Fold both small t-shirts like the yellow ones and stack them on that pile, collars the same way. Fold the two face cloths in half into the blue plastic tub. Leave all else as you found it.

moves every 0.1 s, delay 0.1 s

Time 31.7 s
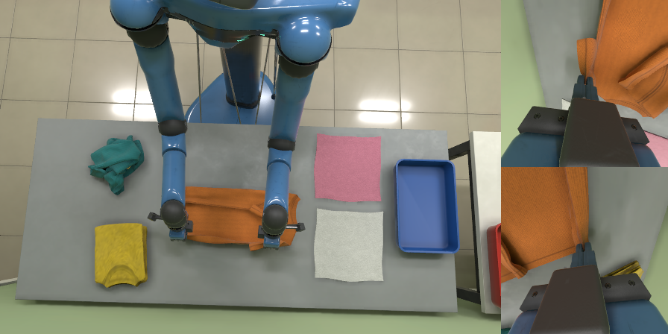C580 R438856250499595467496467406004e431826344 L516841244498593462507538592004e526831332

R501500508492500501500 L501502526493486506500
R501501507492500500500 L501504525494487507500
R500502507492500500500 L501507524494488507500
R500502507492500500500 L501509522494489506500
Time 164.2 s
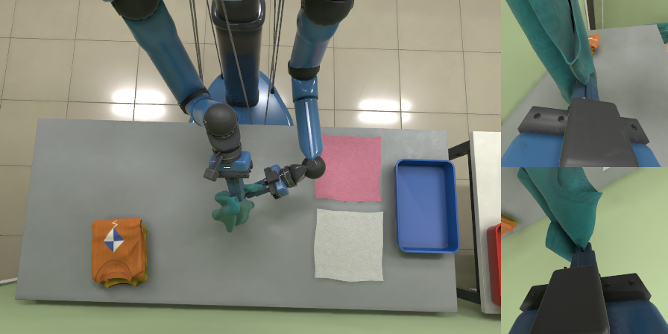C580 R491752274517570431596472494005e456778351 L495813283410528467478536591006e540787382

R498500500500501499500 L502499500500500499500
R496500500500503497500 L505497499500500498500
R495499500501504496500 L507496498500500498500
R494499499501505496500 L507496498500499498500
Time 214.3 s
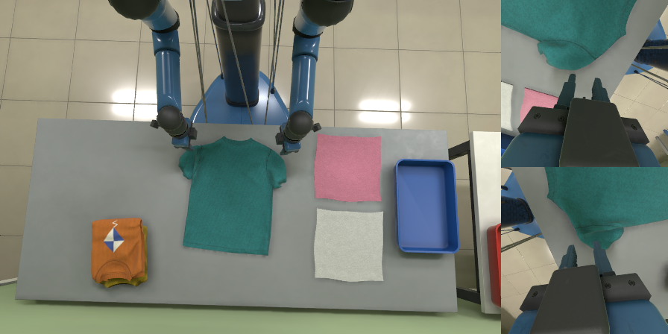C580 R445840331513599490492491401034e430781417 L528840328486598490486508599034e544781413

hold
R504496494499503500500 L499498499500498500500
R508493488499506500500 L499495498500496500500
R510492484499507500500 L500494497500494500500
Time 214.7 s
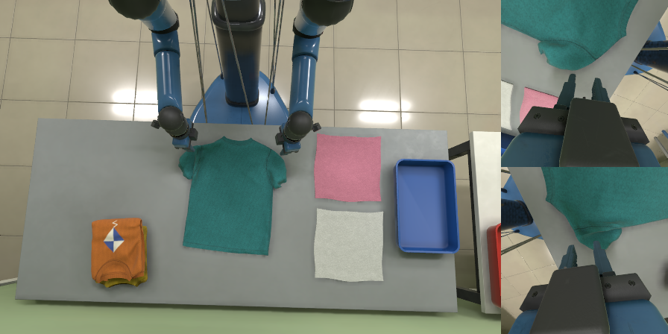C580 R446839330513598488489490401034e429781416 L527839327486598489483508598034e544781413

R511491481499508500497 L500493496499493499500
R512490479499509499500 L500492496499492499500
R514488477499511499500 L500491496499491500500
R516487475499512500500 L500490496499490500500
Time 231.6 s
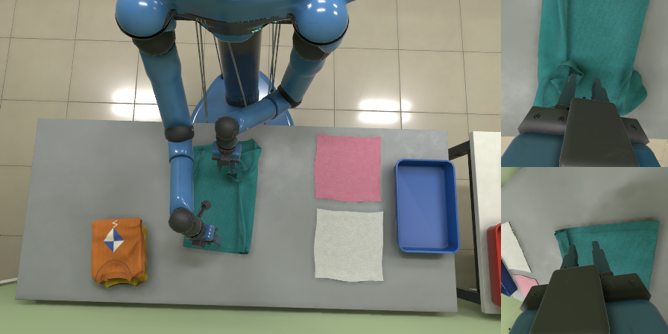C580 R468846244536589472408539506030e438819337 L477845309495591460401500512032e534832375

hold
R490499502500501502500 L505500490501500500496
R479499504501501504500 L511500479502500500492
R474499506501501505500 L514500473503500501500
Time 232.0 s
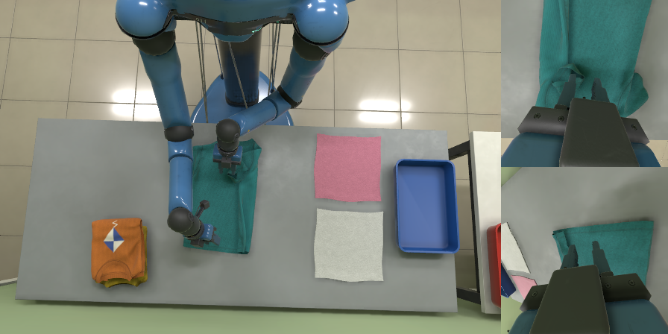C580 R464846245533590472407536507030e437819337 L479845304495592461401500512032e533832374

R475498507501500506503 L514500472503500501488
R475499509501500506500 L513500471503500500500
R475498511501501505500 L513500471503500500496
R475499513501501505500 L514501470503500500500
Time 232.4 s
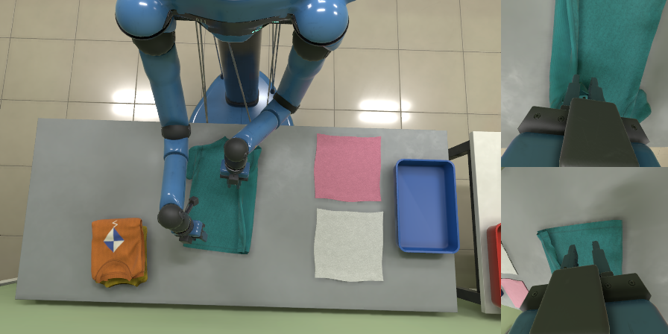C580 R452845249525593473404529508033e434820339 L485845291494594466401498512016e530831366

R476499514501501506500 L514501468503500500496
R478499515501501506500 L513501467504500500500
R480499517501501506500 L512502466504500500496
R480500520500501506500 L512504463504500499500
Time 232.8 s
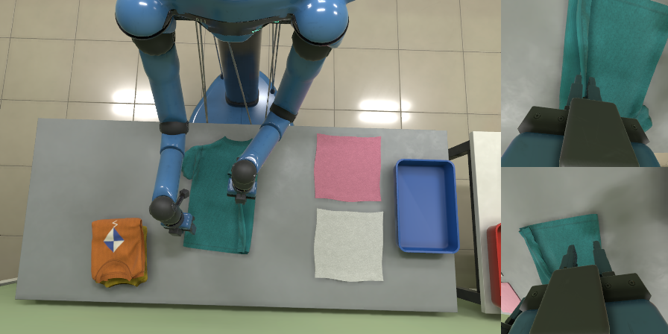C580 R443845255518595473403521509033e433822343 L491846278494596471401497512007e528829358

R482500523500500506500 L512506461505500499500
R483500528501500506500 L512509461506500499500
R484500532501501506500 L511512461506500499493
R488500534501501505500 L509513464505500499500
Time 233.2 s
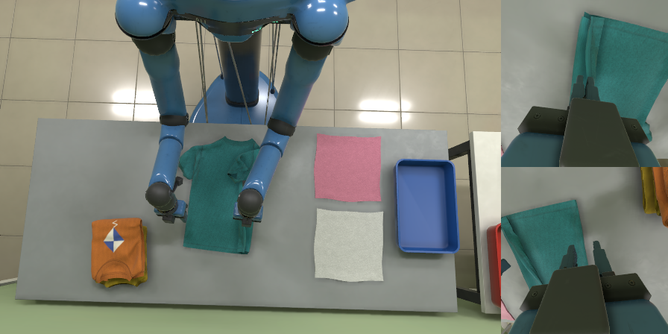C580 R435845266509596474401512510033e432826351 L496850261495598480401498512000e526823344

R491500536500501505500 L506513470503500499500
R494501537499501505500 L502513477502500500500
R497502538499500504500 L499513483501500500500
R499503537499500504500 L498510489
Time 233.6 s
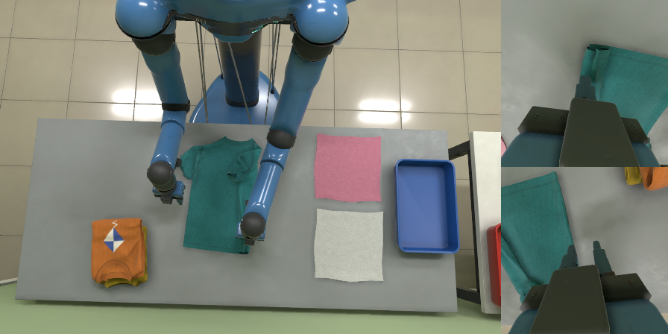C580 R432845282502596473401505511033e432830364 L498856248496599486401497512000e525816332

R500503534498501503500 L496507493500500499500
R502503529 L490503496
R503502524499500500500 L483501499500500498500
R503502521 L479501500
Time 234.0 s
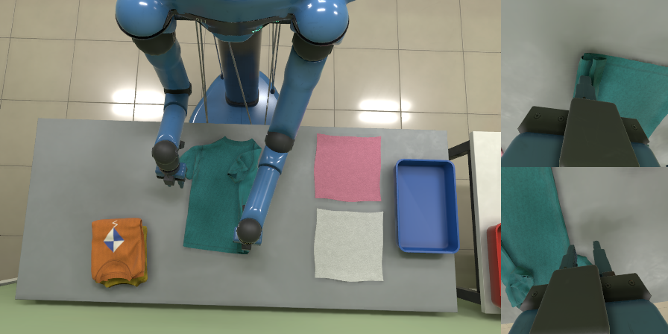C580 R432846297498595470401502512033e433832381 L495859246497599486401499512000e523814328

R504502520499500500500 L476500500499500498500
R504502520 L476501500
R504502519499500500500 L476500500
R504502517499500500500 L476500500499500500500
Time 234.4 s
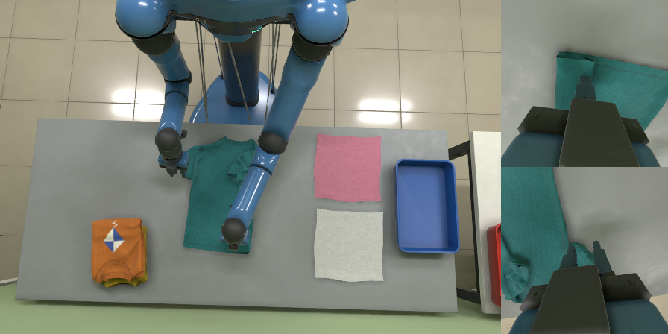C580 R434847305498595469401502512033e433832392 L484859245500599486401502512000e517811327

R504502515499500500500 L475499500498500501510
R503502513 L474495500497500501509
R503502511 L473492500496500500515
R503502509 L473490499496500500500
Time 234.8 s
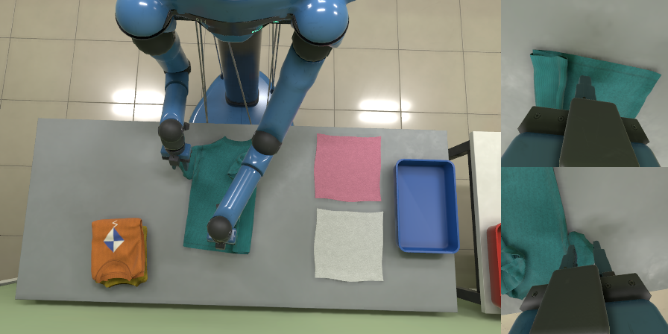C580 R435848312498595468401502512033e432831400 L473858245499598482401501512003e512808326

R502502508 L473489500496500500510
R502502507 L475491500496500501500
R502501507 L476493499496500501516
R502501506 L477495499497500501500
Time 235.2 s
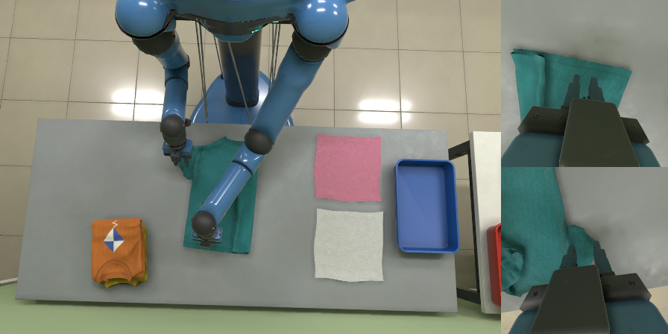C580 R436849315498595468401502512033e431830405 L461854245499597476401502511024e506805326

R501501505 L478495499497500501503
R501501504 L479495499497500501500
R501501504 L480496499497500501503
R501501503501500501500 L481496500497501501500
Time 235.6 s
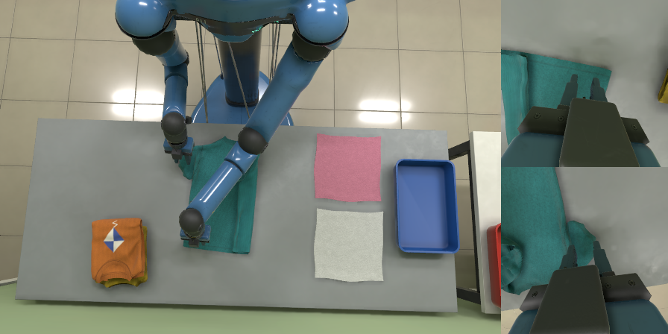C580 R437850317498595468401502512033e430829408 L452852245498596472401501511030e501802326

R500500502 L483497499498501501500
R500500501 L490499500499500501500
hold
R501500501
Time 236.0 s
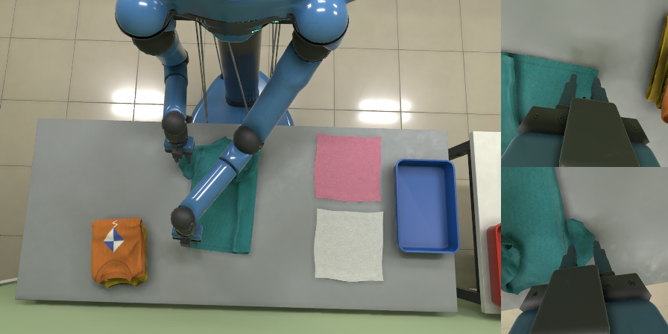C580 R437850318497595468401501512033e430829408 L446851245497595469401500512030e497799325

hold
hold
hold
R500503500501500500500 L499502499
R500506501503500500500 L498505499
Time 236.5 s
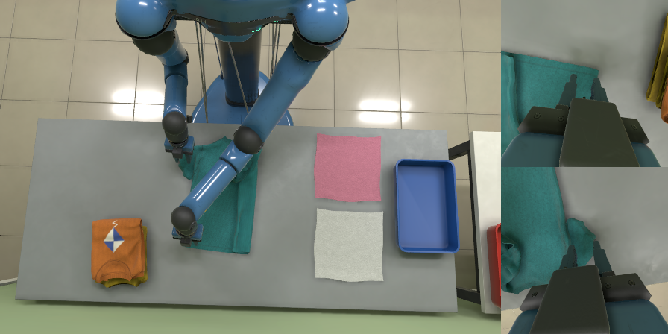C580 R437850318497595468401501512033e430829408 L446851245496595469401500512030e497799325

R500509501504500500500 L498508499
R500511501504500500500 L498510499
R501513501505500499500 L497510499501500500500
R501514501506500499500 L497511499
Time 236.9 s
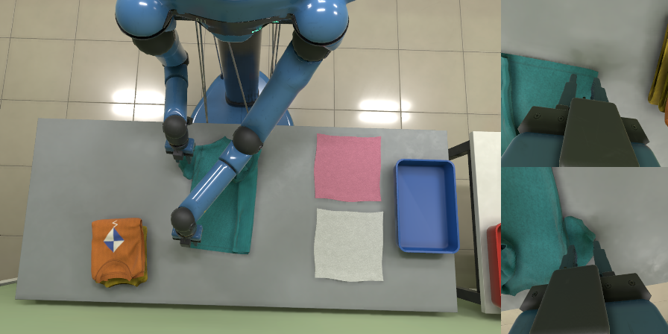C580 R437854319497596473401500512033e430829407 L445855244497595469401500512030e497798325

R500513502506500500500 L497511499
R500512502505500500500 L497510499
R500510501504500500500 L498508500
R500507501503500500500 L498505500
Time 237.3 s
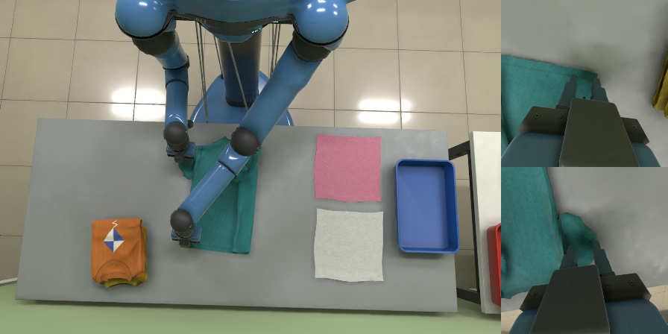C580 R437860319498598482401500512033e431830405 L443860244497595470401500512030e495795323

R500504501 L499503500
hold
R500500500 L500500500501500500500
hold
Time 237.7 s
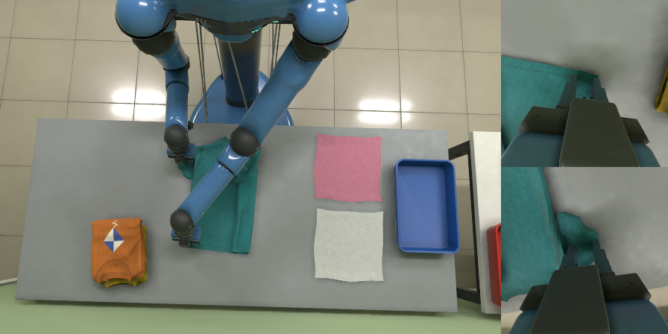C580 R437862320498599485401500512033e431830404 L443861244497595470401500512030e495795323

hold
hold
hold
R500501500 L500501500
R500502500 L500502500
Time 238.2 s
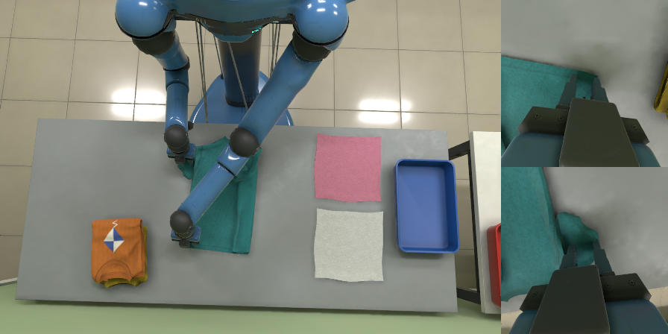C580 R437862320498599485401500512033e431830404 L443861243497596471401500512030e494794322

R500502500 L500501499500500500497
R500502500 L500501499
hold
R500502500 L500501500500500500496
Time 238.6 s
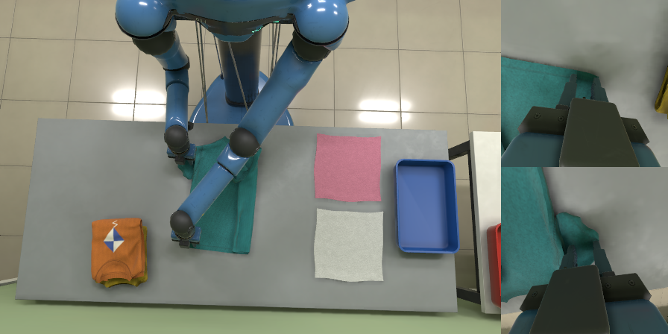C580 R437863319498599484401500512033e431830404 L443862243497596471401500512030e494793322

L500501500500500500508
L500502499
hold
R500502499500500500494 L501502500500500500496
R501502499
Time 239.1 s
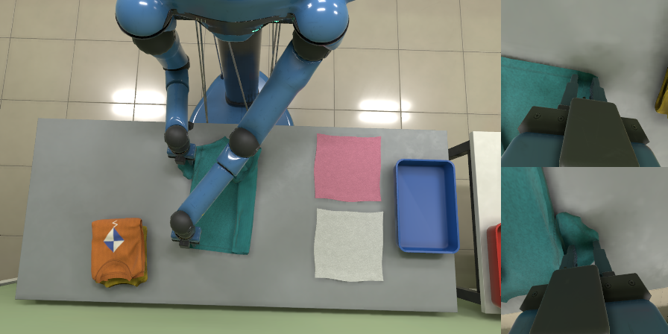C580 R437863320498599484401500512033e431830404 L443862243496596471401500512028e494793322

R502502500500500499490 L502502500500500500490
R504502499500500499490 L503503499
R505502499500500500490 L504503499500500499490
R505503499500500500490 L505503500500500499493
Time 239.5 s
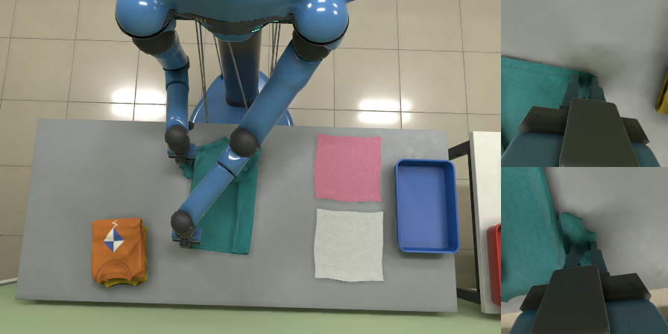C580 R438863319498599484401500512024e431830404 L443862243496595471401500512018e495794322

R504502499500500500490 L505503500500500500491
R504502499500500499490 L505503499
R504502499500500499493 L505504499501500500494
R504502500500500500493
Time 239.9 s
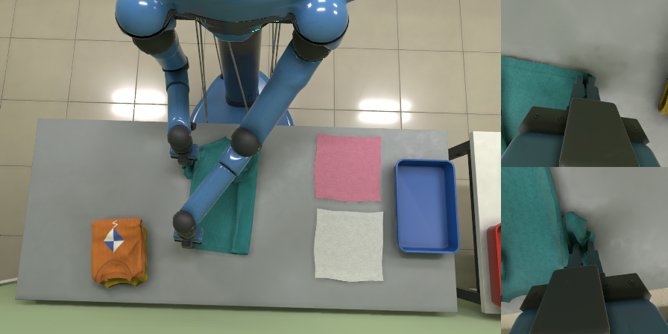C580 R440863319498599484401500512014e430830403 L445862243496595470401500512008e496795322

R503503500500500500493 L502503500
L502503500500500499500
R500502499501500500495
L501504500
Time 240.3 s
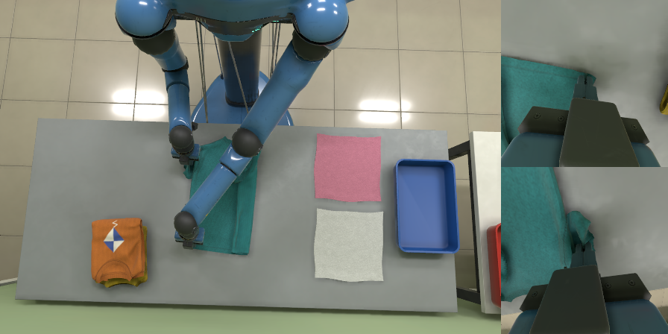C580 R441863319498599484401500512005e430830403 L446862242497596471401500512003e496795322

hold
R500502500
hold
hold
R500503500
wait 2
R501499499498500500500 L501502500500500500500
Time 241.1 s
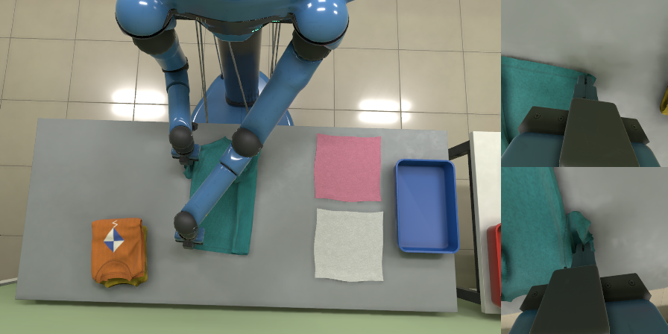C580 R441863319498599485401500512002e430830403 L446862242497596471401500512003e496795322

R502496499497500500500 L502501500
R503492500496500500500 L502499500
R504489500496500500500 L502497501500500501500
R505488500495499500500 L502495501500500502500
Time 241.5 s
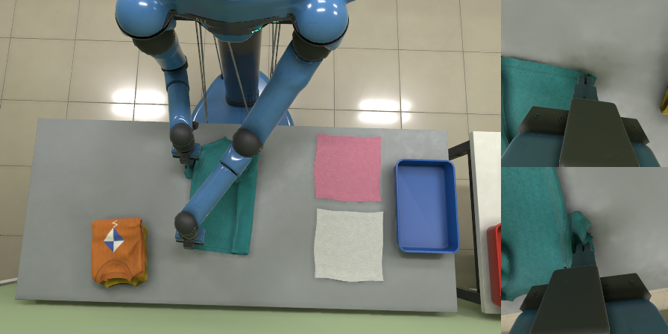C580 R442861319498598481401500512002e429830404 L446862242497596471401500512003e497796323

R506488500494500500500 L502494500500501502500
R508487499494500500500 L502494499501501502500
R509486499493500501500 L504494500501500502500
R511486498493500501500 L504494500500500503500
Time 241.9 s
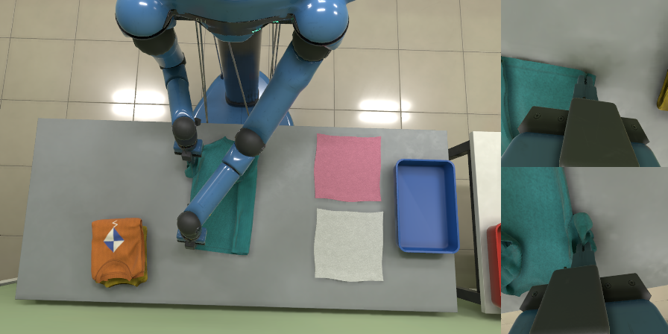C580 R444855319497596473401501512002e427829406 L447860242493596471401497513003e499798323

R513486498493500500500 L505494500500501504500
R516486498493500500500 L506493499501501504500
R518487499494500501500 L507494499501501505500
R519489498495500501500 L507495499501501506500
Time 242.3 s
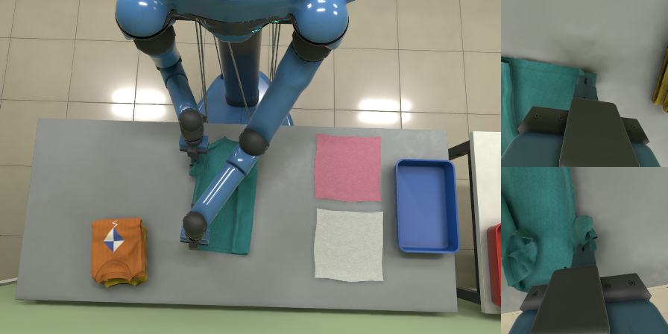C580 R450849318496592462401501512002e423829406 L450857242488595472401492513003e502802324

R521490497496500500500 L507497500501500506500
R522492497 L508497499501500506500
R523495498 L509497499501501507500
R523497498 L508499500502502507500
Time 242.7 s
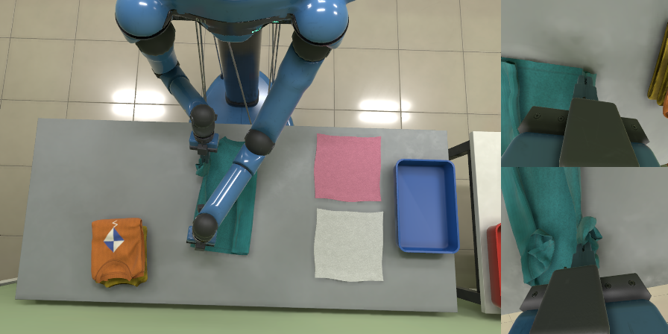C580 R459844317495590457401500512002e422830399 L453855242479594474403482514003e507805325

R523499498 L508500499502502507500
R522501497 L508500499501501508500
R521503497 L508501500501501509500
R520505498 L507501500501501509500
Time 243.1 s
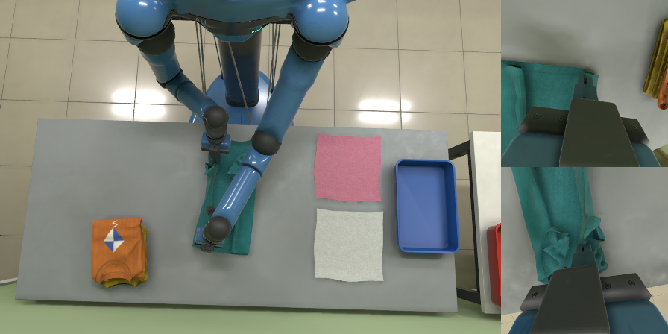C580 R469844316495590457401500512002e426832392 L456855242468592476406471516003e512808326

R518506498501500499500 L507503500501501508500
R516508499502500499500 L506503499501501508500
R514509499502500500500 L505503499502502508500
R512509499502499500500 L504504500502501508500
